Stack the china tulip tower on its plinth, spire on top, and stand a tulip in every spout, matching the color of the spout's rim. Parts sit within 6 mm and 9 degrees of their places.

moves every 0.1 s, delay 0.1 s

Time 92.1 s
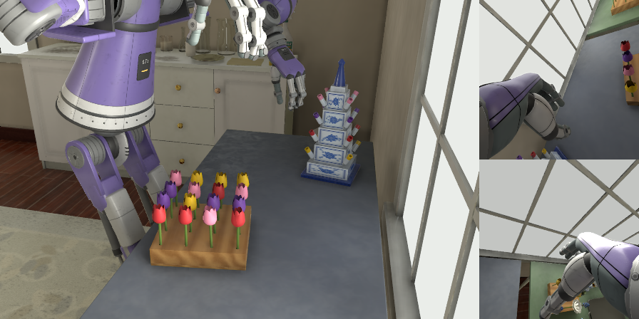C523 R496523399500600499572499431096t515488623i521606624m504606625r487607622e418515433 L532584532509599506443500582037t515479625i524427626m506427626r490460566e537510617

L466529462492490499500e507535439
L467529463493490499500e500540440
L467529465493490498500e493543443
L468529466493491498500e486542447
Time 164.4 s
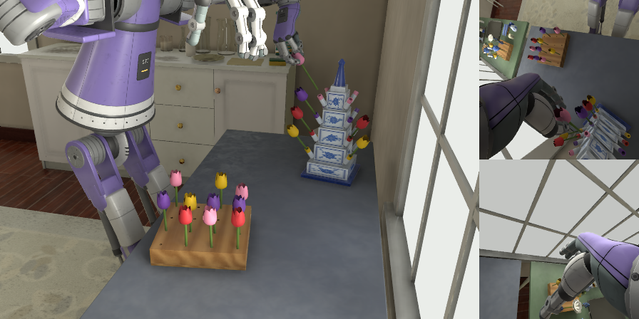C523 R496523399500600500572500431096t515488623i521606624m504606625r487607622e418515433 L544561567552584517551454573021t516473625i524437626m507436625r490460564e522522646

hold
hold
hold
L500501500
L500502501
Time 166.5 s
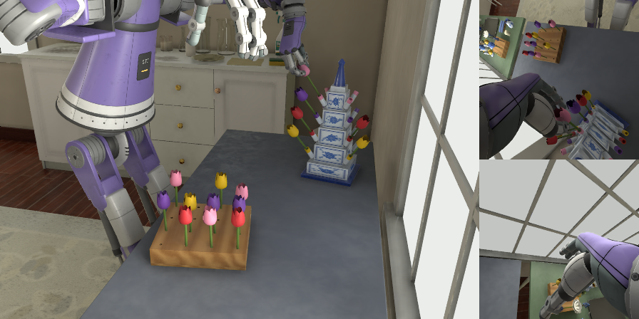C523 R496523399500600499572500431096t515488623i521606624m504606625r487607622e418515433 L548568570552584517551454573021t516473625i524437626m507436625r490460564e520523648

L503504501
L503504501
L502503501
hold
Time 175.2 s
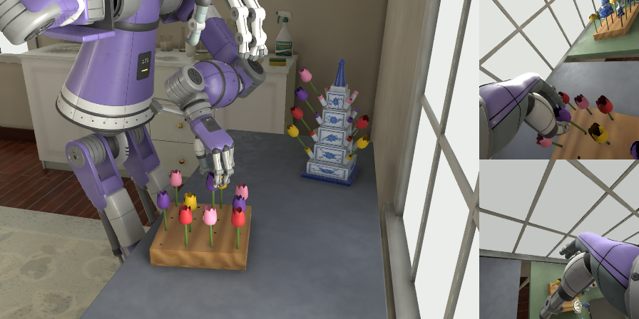C523 R496523399500600499572500431096t515488623i521606624m504606625r487607622e418515433 L488609475504600494435507575023t515473624i524434625m507436625r490459564e507572562

hold
L502494503501501500500
L506488508502503501500
L514490520503508502500
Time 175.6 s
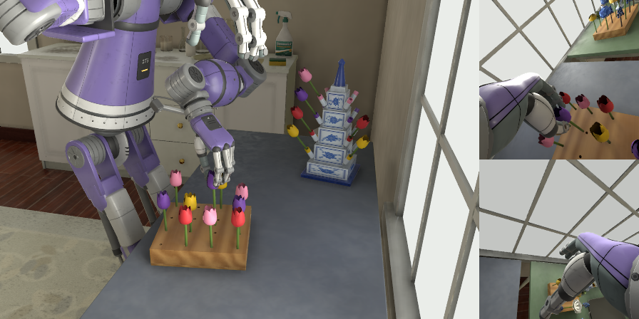C523 R496523399500600500572500431096t515488623i521606624m504606625r487607622e418515433 L489608476504600495436506576022t515472624i524434625m507436625r490459564e508572562

L522495531504513503500e529491536
L530496538505513504500e532486543
L537493538506511504500e531482544
L540490534507506503500e525480537
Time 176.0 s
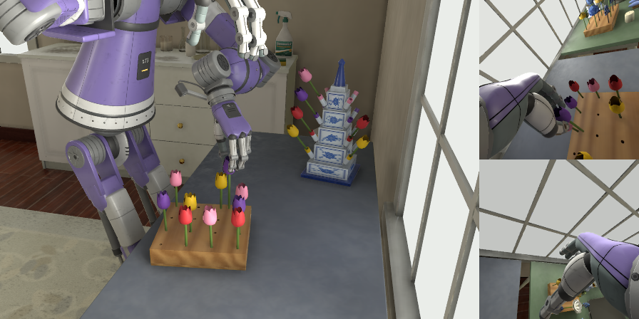C523 R496523399500600500572499431096t515488623i521606624m504606625r487607622e418515433 L499605489500600501449499586022t515472624i524434625m507436625r490459564e518568575

L544487531508502502500e522478530
L544484527508499502500
L546483526509497501500i500501500
L546482524509496500500
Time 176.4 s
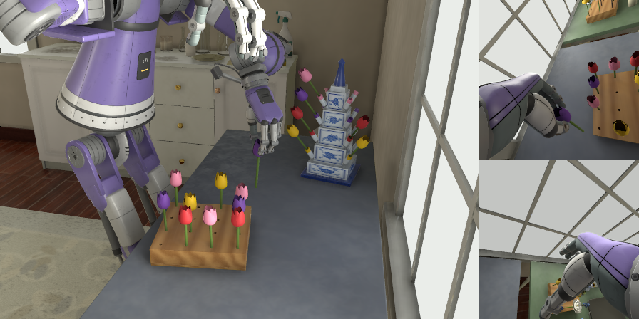C523 R496523399500600500572500431096t515488623i521606624m504606625r487607622e418515433 L517599502497599512451488587022t515472624i524434625m507436625r490459564e528560589

L547481523509495500500
L546481521508494500500
L547480521508493500500
L546481521508493500500i500501500e509477505
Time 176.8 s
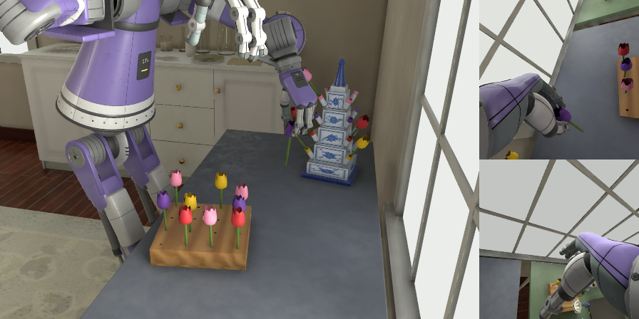C523 R496523399500600499572500431096t515488623i521606624m504606625r487607622e418515433 L537591512495597524445478580022t515472624i524434625m507436625r490459564e533551594

L547480521509493500500
L546481521509494499500
L547481522509494499500m500501500
L546481521508494500500t500498500
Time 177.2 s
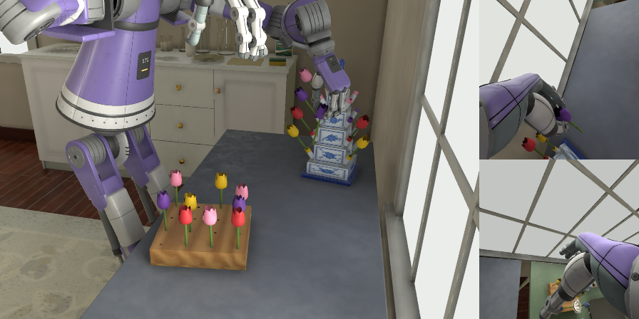C523 R496523399500600499572500431096t515488623i521606624m504606625r487607622e418515433 L557582522493593536437468571022t515472624i524435626m507436625r490459564e536542596

L546480521508493500500
L547481522509494499500
L547481522509494499500
L545484523508494499500
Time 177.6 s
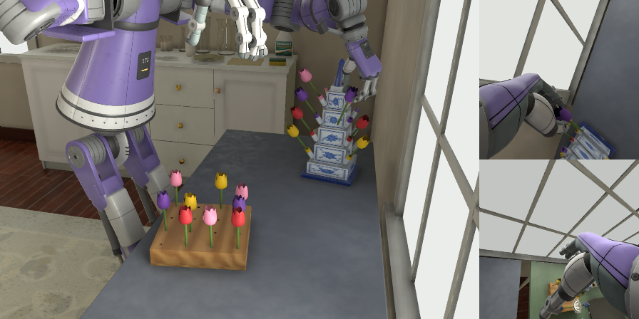C523 R496523399500600499572499431096t515488623i521606624m504606625r487607622e418515433 L577574531489588546431460560022t515472625i524435626m507436625r490459564e538534593

L540489523507494499500
L526501522506496499500
L511512519
L502516515
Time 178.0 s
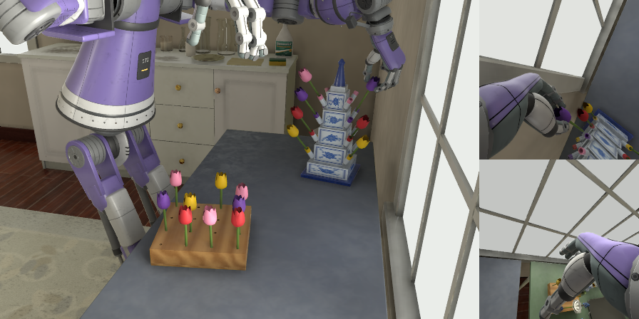C523 R496523399500600499572500431096t515488623i521606624m504606625r487607622e418515433 L591571540485584553427455551022t515472625i524435626m507436625r490459564e539528588

L498513510
L498507504
hold
hold
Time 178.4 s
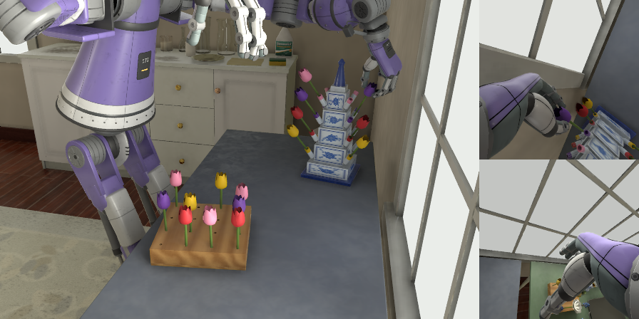C523 R496523399500600499572500431096t515488623i521606624m504606625r487607622e418515433 L591576544486584553427455551021t515472625i524435626m507436625r490459564e539531592

hold
L499501501
L498502501
L498503502
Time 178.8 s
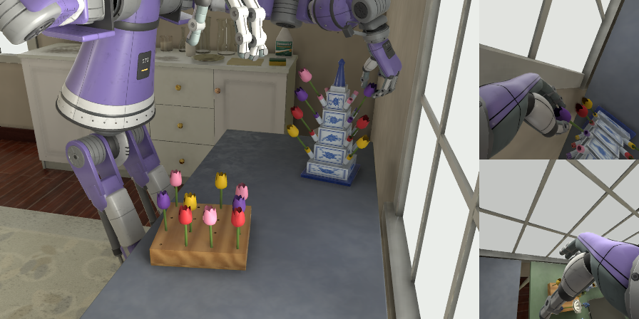C523 R496523399500600499572500431096t515488623i521606624m504606625r487607622e418515433 L591576544486584553427455551021t515472625i524435626m507436625r490459564e539531593

L498504502e501499504
L497504502
L498504502
L498503502
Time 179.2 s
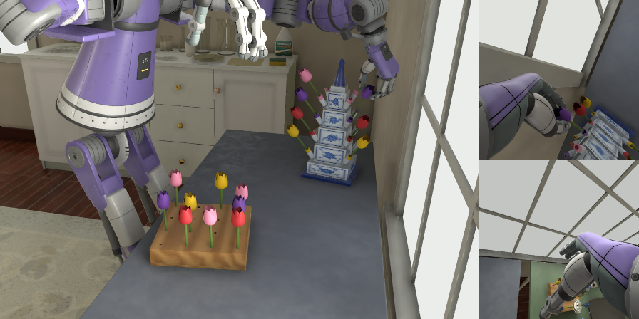C523 R496523399500600500572500431096t515488623i521606624m504606625r487607622e418515433 L590578545486584553427455551021t515472625i524435626m507436625r490459564e539531594

L499503502
L499503502
L500503502
L499503502
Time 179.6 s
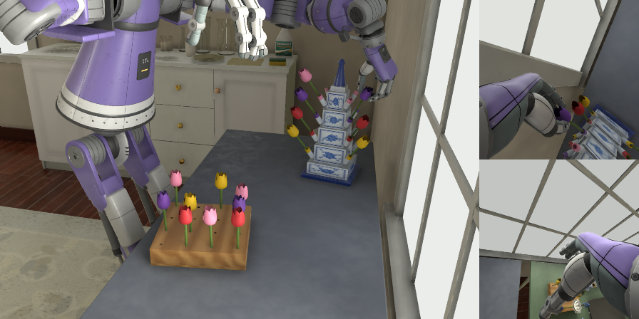C523 R496523399500600499572500431096t515488623i521606624m504606625r487607622e418515433 L589579546486584553427455551021t515472625i524435626m507436625r490459564e539532596

L499504503
L499505503
L499505503
L498505503
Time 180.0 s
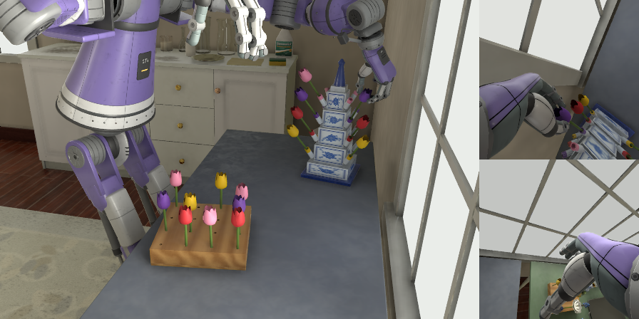C523 R496523399500600499572500431096t515488623i521606624m504606625r487607622e418515433 L589581547486584553427455551021t515472625i524435626m507436625r490459564e539533597

L499505503
L499505503
L499505503t499498499i500502499m499502499
L499504503
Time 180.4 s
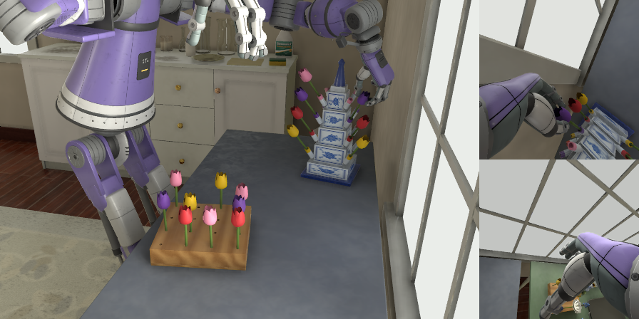C523 R496523399500600500572500431096t515488623i521606624m504606625r487607622e418515433 L588583548486584553427455551021t515472625i524435626m507436625r490459564e539534598

L499504503i500502500
L499504503t501498500m500501500
L499503502
hold
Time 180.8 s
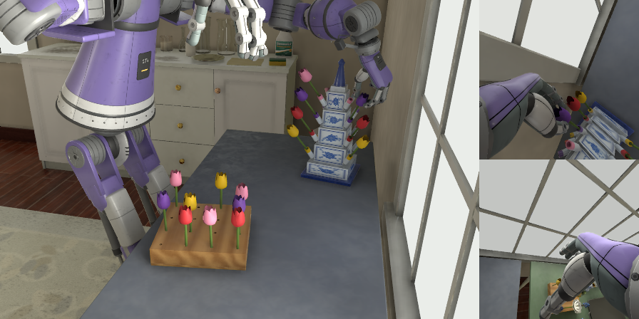C523 R496523399500600500572500431096t515488623i521606624m504606625r487607622e418515433 L588585550486584553427455551021t515472624i524436626m506437625r490459564e538535600

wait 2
Lt500499500i500501500
Lt499500500i500501500m499500500
Lt500501500i500499500m500499500
Lt500502500i500498500m500498500
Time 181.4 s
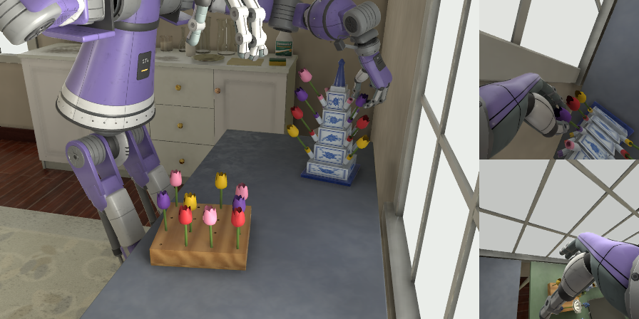C523 R496523399500600499572500431096t515488623i521606624m504606625r487607622e418515433 L588585550486584553427455551021t515472625i524436626m506437625r490459564e538535600

Lt500503500i500497500m500497500
Lt500503500i500497500m500496500
Lt500506500i500493500m500492500r500500501
hold
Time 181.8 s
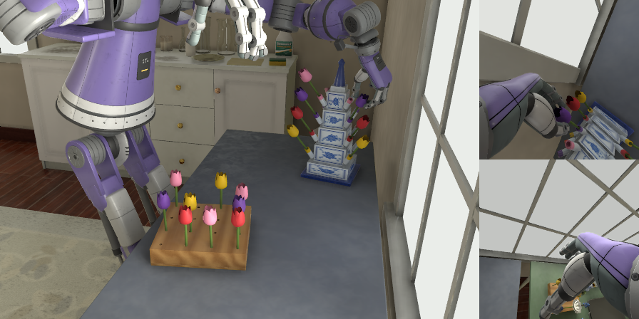C523 R496523399500600499572500431096t515488623i521606624m504606625r487607622e418515433 L588585550486584553427455551027t515475625i524433626m506434625r490459564e538535600

Lr500501502
hold
hold
hold
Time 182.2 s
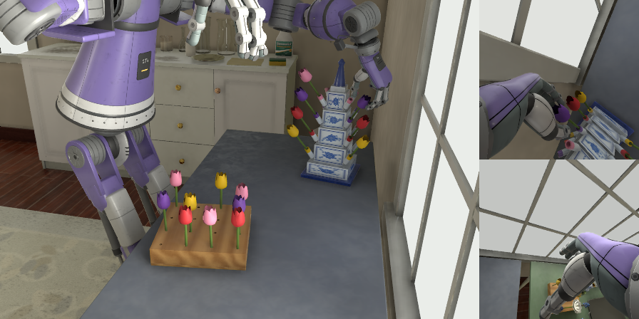C523 R496523399500600499572500431096t515488623i521606624m504606625r487607622e418515433 L588585550486584553427455551038t515480625i524427626m506427625r490460566e538535600

L500501500
hold
L501497498
L502489493
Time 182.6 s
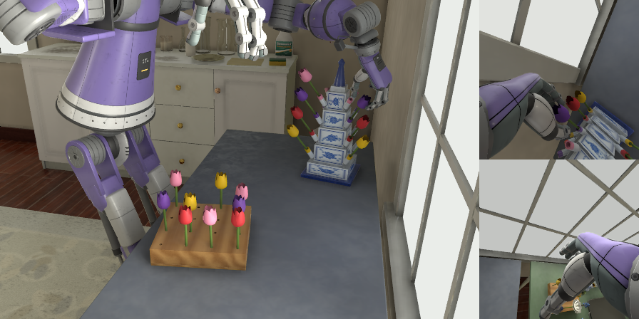C523 R496523399500600499572500431096t515488623i521606624m504606625r487607622e418515433 L588585550486584553427455551038t515480625i524427626m506427625r490460566e538535600

L501481485
L496477475498501500500
L485482468496503499500
L470497466494504499500
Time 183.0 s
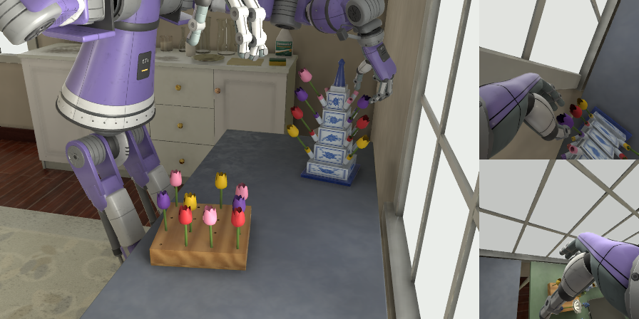C523 R496523399500600499572500431096t515488623i521606624m504606625r487607622e418515433 L587577542487585551427456553038t515480625i524427626m506427625r490460566e539532595

L460509466492505499500e498511502
L457513467491506499500
L457514467491506499500
L457514467491506499500
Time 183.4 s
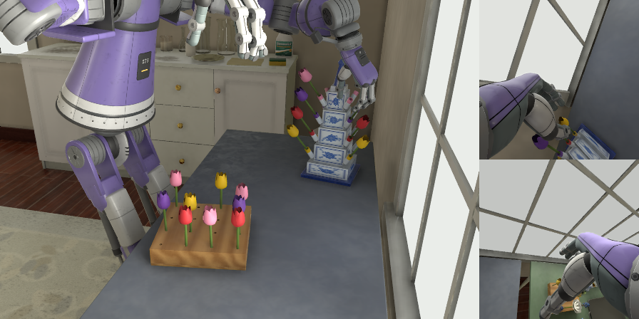C523 R496523399500600500572500431096t515488623i521606624m504606625r487607622e418515433 L570580527492590542431465563038t515480625i524427626m506427625r490460566e538536594

L458513468491506499500
L458513467491506499500
L458514467492506499500e494514488
L457514467491506499500e494514486
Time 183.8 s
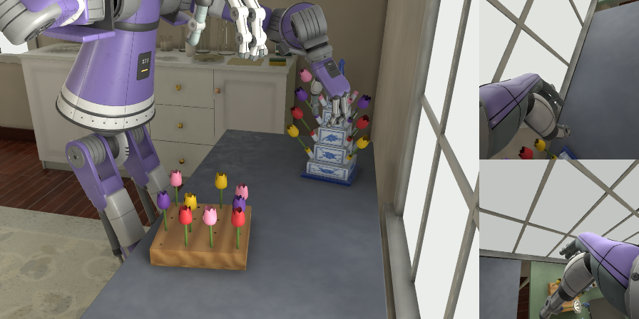C523 R496523399500600499572500431096t515488623i521606624m504606625r487607622e418515433 L552586513497595531437475573038t515480625i524427626m506427625r490460566e536543591

L457513467491506499500e492515485
L457514467491506499500e491517483
L457513467491507499500
L458515468491507499500
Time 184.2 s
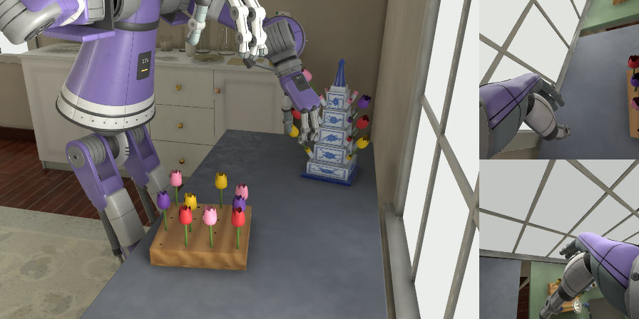C523 R496523399500600499572500431096t515488623i521606624m504606625r487607622e418515433 L534592498501598518444486581038t515480625i524427626m506427625r490460566e533550584

L459513467491506499500
L458514467491506499500
L458514467491506499500
L458514468491506499500e482514478
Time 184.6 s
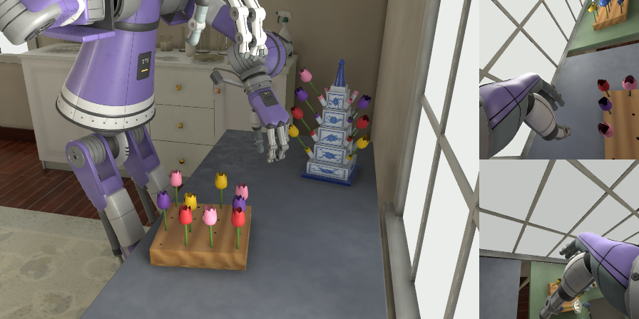C523 R496523399500600499572500431096t515488623i521606624m504606625r487607622e418515433 L516598484504600505452498588038t515480625i524427626m506427625r490460566e526558576

L459514468491506498500e482513478
L458514467491506498500e479514477
L459516469492506499500e477515479
L464515472492505499500e477513482
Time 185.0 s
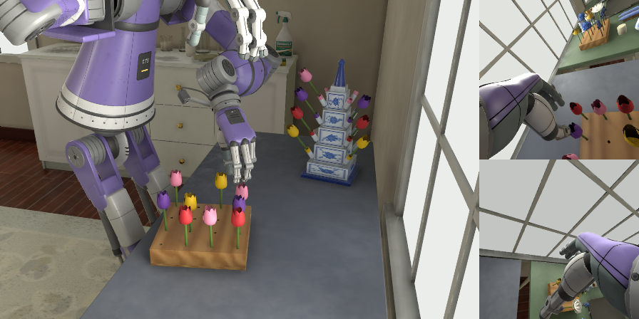C523 R496523399500600499572500431096t515488623i521606624m504606625r487607622e418515433 L498604469506600492459510591038t515480625i524427626m506427625r490460566e518564566

L472517479494504499500e480511487
L484517487496502500500e486509493
L493513494498501500500
L498507498
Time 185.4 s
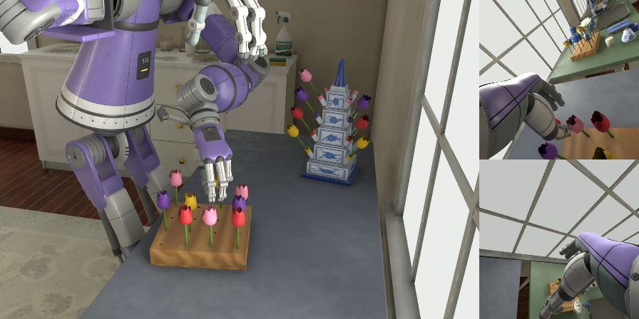C523 R496523399500600499572499431096t515488623i521606624m504606625r487607622e418515433 L488611461506599485464517592038t515480625i524427626m506427625r490460566e510568560

hold
hold
hold
L500506500
L500512500
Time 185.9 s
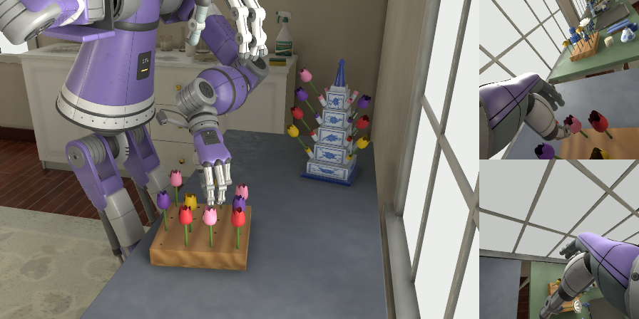C523 R496523399500600499572500431096t515488623i521606624m504606625r487607622e418515433 L487612461506599484464517592038t515480625i524427626m506427625r490460566e509569560

L500518500
L500520499
L500518499
L500513499
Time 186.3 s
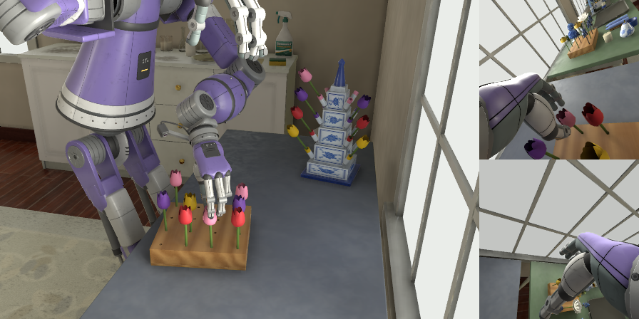C523 R496523399500600499572500431096t515488623i521606624m504606625r487607622e418515433 L487620461506599484464517592038t515480625i524427626m506427625r490460566e507572560

L500507500
hold
hold
Lt500495500i499505500m501503500
Lt500493500i499507500m501508500
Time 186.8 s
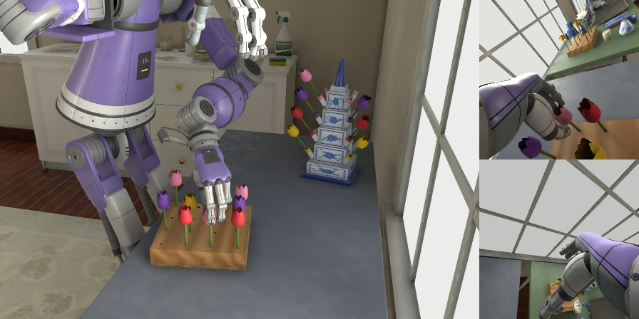C523 R496523399500600499572500431096t515488623i521606624m504606625r487607622e418515433 L487622461506599484464517592038t515480625i524427626m506427625r490460566e505573561

Lt500493500i500507500m500510500
Lt500494500i500507500m500505500
Lt500498499i500503499
Lt501498499r500500499
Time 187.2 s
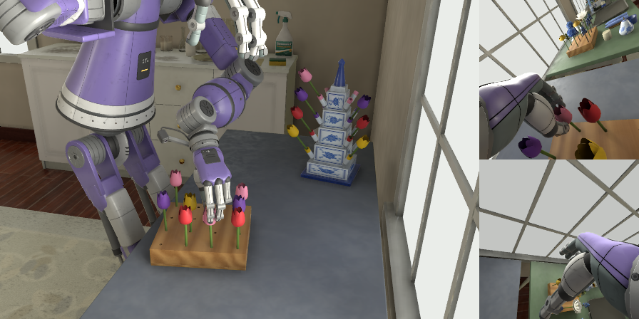C523 R496523399500600499572500431096t515488623i521606624m504606625r487607622e418515433 L487622461506599484464517592024t515473625i524434626m506436625r490460566e505573561

hold
hold
Lr500499499
hold
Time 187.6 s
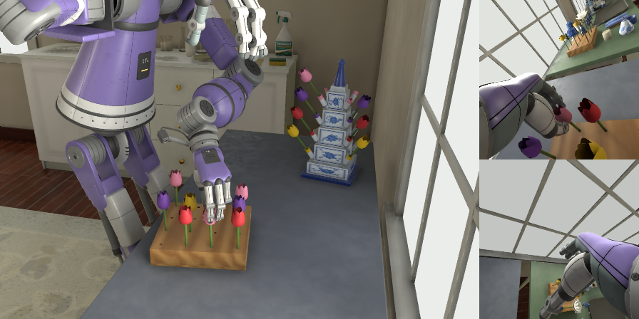C523 R496523399500600500572500431096t515488623i521606624m504606625r487607622e418515433 L487622461506599484464517592023t515473624i524434625m507435625r490460565e505573561

L500499500
L500494499
L500486499
L500478500e509491498
L500474500
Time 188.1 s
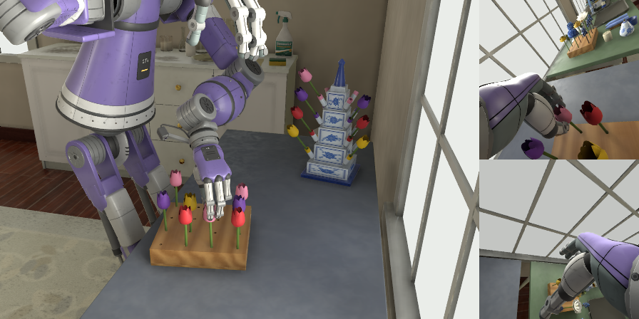C523 R496523399500600500572500431096t515488623i521606624m504606625r487607622e418515433 L487619460506599484464517592023t515473624i524434625m507435625r490459564e506572560

L501476500
L500484500
L500491500
hold
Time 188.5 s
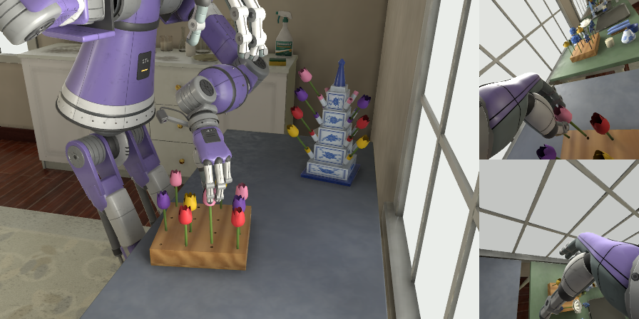C523 R496523399500600500572500431096t515488623i521606624m504606625r487607622e418515433 L487610461506599484464517592023t515473624i524434625m507435625r490459564e509569559

hold
hold
L500492500t500498500
L501481501
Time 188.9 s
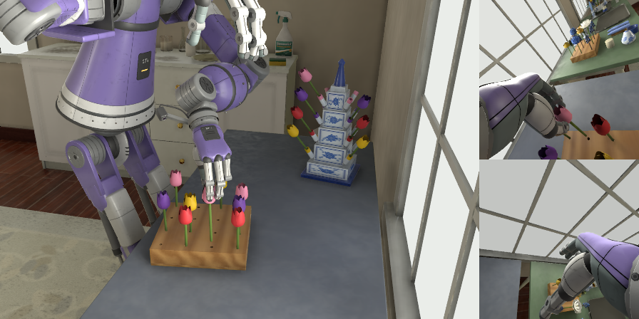C523 R496523399500600500572500431096t515488623i521606624m504606625r487607622e418515433 L487609461506599484464517592023t515473624i524434625m507435625r490459564e509568559

L502469505e512488499
L504461512502500501500e516484501
L508459523504499501500e519484507
L512462534506499502500e521484514
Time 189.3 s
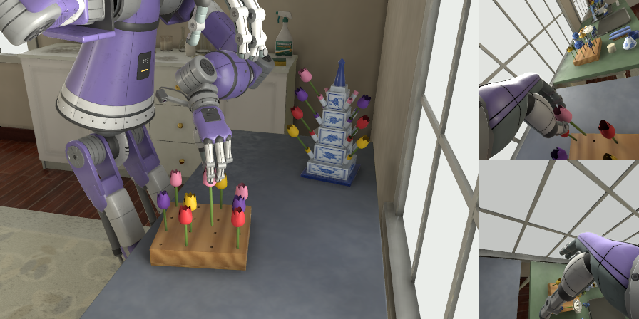C523 R496523399500600500572500431096t515488623i521606624m504606625r487607622e418515433 L488598463506599485464516592023t515472624i524434625m507435625r490459564e513564559

L516467540507498502500e522485520
L519469542507498502500e522485522
L524473541508498502500e522484524
L530476539508498502500
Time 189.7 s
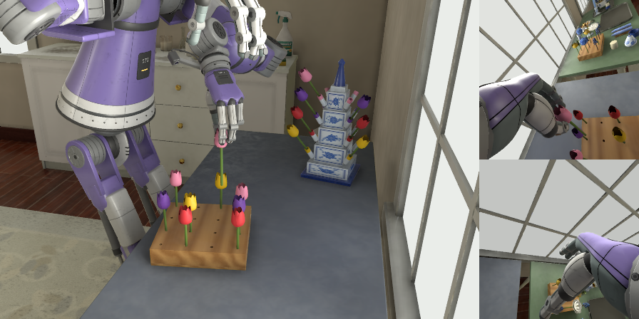C523 R496523399500600500572499431096t515488623i521606624m504606625r487607622e418515433 L494583479504600493462508592023t515472624i524434625m507435625r490459564e522558566

L536478536508498502500i500502500
L539482534508498503500
L542484531508498503500
L545485529508498502500
